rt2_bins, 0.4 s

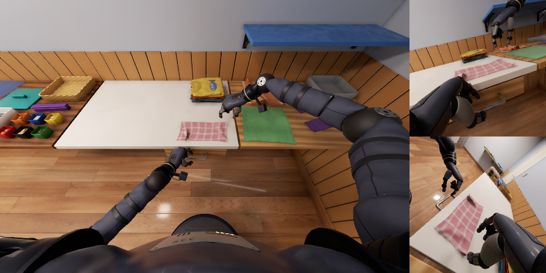R 610 -116 891, 15 5 -99, -1 100 5, 32, tips 15 14 125, 15 79 126, 7 44 74, -10 40 66, -22 40 60. L 446 68 769, 32 -48 -82, -93 0 -37, 17, tips 15 -24 125, 15 -69 126, 6 -44 74, -10 -40 66, -21 -39 59. Base. Head 0 53. Camera 124 0 1377, 60 0 -80, 0 -100 0

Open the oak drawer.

0 128 128 128 128 128 128 169 128 128 128 128 128 128 128 128 128 128 128 128 128 128 128 129 125 123 128 128 128 209 128 128 128 128 128 128 128 128 128 128 128 128 128 128 128 128 128 128 128 128
